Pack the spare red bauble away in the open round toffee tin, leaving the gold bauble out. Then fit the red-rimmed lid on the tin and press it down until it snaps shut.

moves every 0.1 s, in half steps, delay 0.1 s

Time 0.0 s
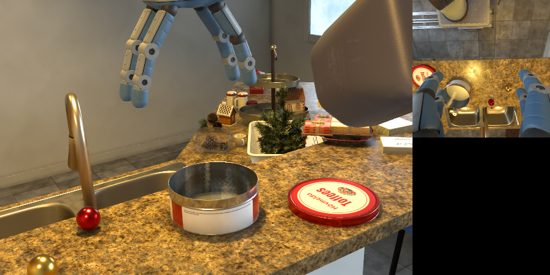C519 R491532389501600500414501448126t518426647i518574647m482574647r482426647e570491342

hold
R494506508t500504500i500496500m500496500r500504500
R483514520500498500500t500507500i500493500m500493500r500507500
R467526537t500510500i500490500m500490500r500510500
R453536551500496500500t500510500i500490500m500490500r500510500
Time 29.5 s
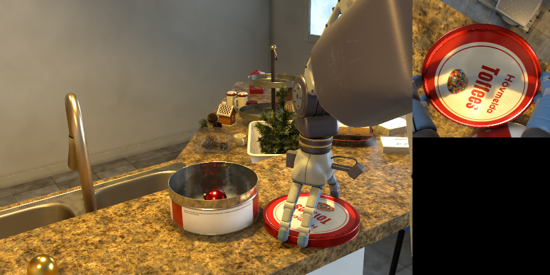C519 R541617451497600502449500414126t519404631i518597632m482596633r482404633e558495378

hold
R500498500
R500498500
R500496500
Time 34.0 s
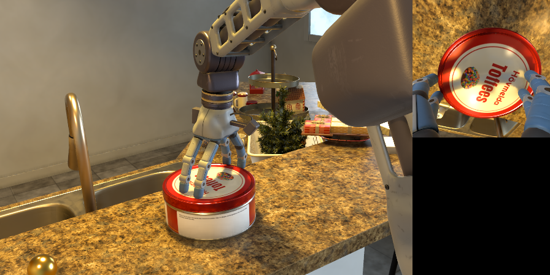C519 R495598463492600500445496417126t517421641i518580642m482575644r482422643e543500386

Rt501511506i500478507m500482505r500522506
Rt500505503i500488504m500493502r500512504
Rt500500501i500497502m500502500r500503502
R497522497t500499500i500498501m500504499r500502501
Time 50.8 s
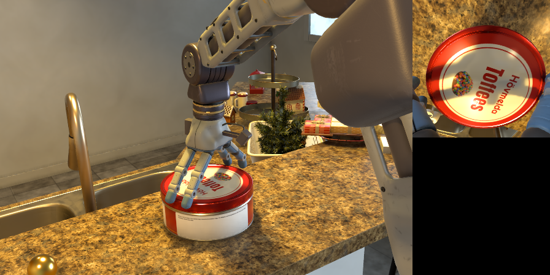C519 R493602461496600501445499416126t519400627i518603628m482604628r482399630e540501386

hold
Ri500498501
hold
R501500502
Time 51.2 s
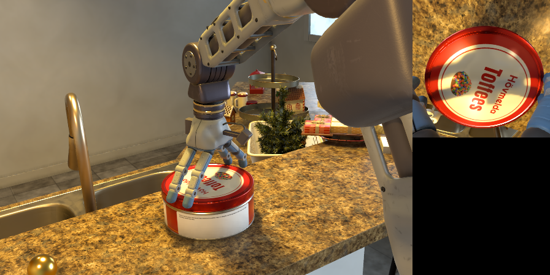C519 R493602461496600501445499416126t519400627i518601630m482601629r482399630e540501386

R500490500
R499476498i500501499m500501499
R499460498
R500446500i500503498
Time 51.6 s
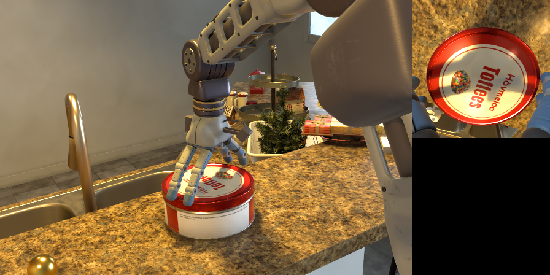C519 R493599461496600501445499416126t519400627i518599631m482600630r482399630e541500385

R505424494
R511406486
R514400477
R515408475
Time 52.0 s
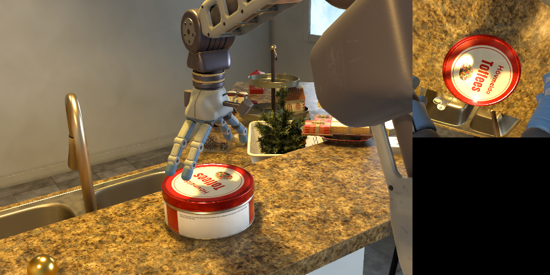C519 R495582459496600502445500416126t519400627i518602629m482600630r482399630e545497378

R514428477
R510450485
R504478493
R501492498
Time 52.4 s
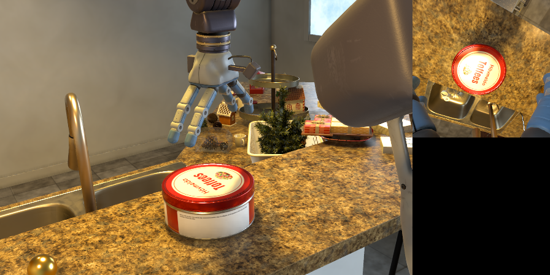C519 R497569455496600502445500417126t519400627i518602629m482600630r482399630e548495373

hold
hold
hold
hold
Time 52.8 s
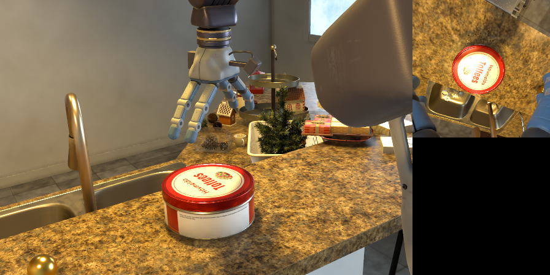C519 R497569455497600502445499416126t519400627i518602629m482600630r482399630e548495373

hold
hold
hold
hold
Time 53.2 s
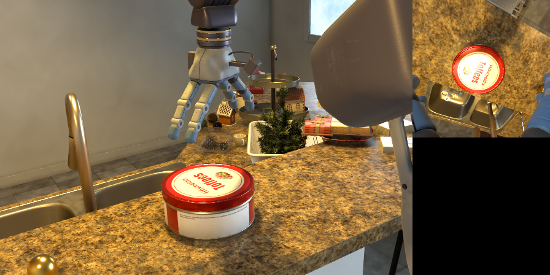C519 R497569455497600502445499416126t519400627i518602629m482600630r482399630e548495373

done
